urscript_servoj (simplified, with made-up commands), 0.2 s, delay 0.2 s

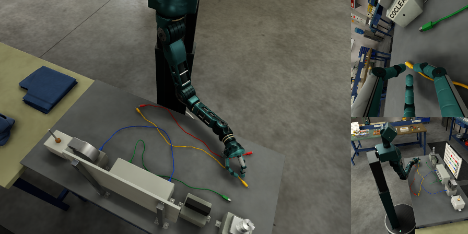R joints -51 18 75 -106 -20 -76, 532 432 42, 73 44 -53, -45 -28 -85, 20, tips 0 -18 153, 16 9 153, -16 9 153. Torso joints 656. Base. Camera 927 137 1032, -55 -5 -83, -17 98 5
servoj([-0.8880, 0.3083, 1.3108, -1.8545, -0.3508, -1.3214])
rq_move(220)
set_thumb([0.000, -0.018, 0.153])
set_index([0.016, 0.009, 0.153])
set_middle([-0.016, 0.009, 0.153])
set_torso([0.656])
set_base([0.000, 0.000, 0.0000])

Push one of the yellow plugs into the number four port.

servoj([-0.8817, 0.3426, 1.1968, -2.0565, -0.3754, -1.1047])
set_index([0.016, 0.009, 0.152])
set_middle([-0.016, 0.010, 0.153])
